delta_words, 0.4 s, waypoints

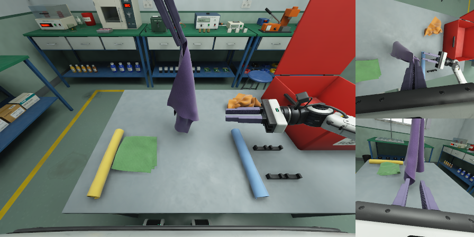R 206 346 330, -93 26 26, 27 0 96, 30. L 4 86 346, 43 89 12, 88 -45 14, 2. Base. Head 0 48. Camera 1298, 0 74 67, 100 0 0

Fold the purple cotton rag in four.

R right 0 L right 0 tipnear 8 ccw 16 tipright 1 close 2 B500500500
